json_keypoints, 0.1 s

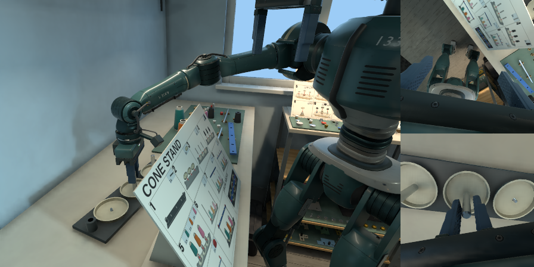R 613 -241 885, 1 0 -100, 47 88 0, 21. L 352 -9 1257, 0 0 -100, 0 -100 0, 110. Base. Camera 689 350 1295, -40 -81 -42, -90 43 3
{"right": {"points": [612.6, -241.7, 1004.7, 603.7, -259.5, 884.6, 623.0, -223.4, 884.8]}, "left": {"points": [352.0, -8.8, 1377.2, 352.0, -73.9, 1257.2, 352.0, 56.1, 1257.1]}, "base": [0.0, 0.0, 0.000]}

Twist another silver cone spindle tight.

{"right": {"points": [612.6, -241.7, 1004.7, 608.6, -250.3, 884.7, 618.0, -232.6, 884.8]}, "left": {"points": [352.1, -8.7, 1377.2, 352.1, -73.8, 1257.2, 352.0, 56.2, 1257.1]}}
